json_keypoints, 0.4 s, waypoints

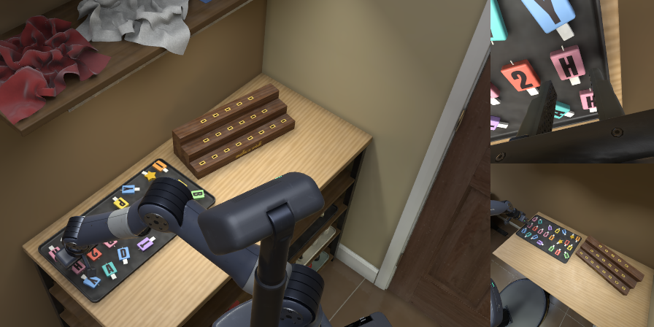R 516 438 52, 31 14 -94, -42 91 -1, 38. Base. Camera -463 421 1461, 59 -31 -74, -42 -91 4
{"arm": {"points": [478.0, 421.6, 164.6, 527.7, 411.9, 52.1, 503.7, 464.3, 51.7]}, "base": [0.0, 0.0, 0.000]}

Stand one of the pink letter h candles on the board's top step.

{"arm": {"points": [479.3, 421.0, 133.5, 527.8, 410.5, 20.5, 504.7, 463.2, 20.3]}}
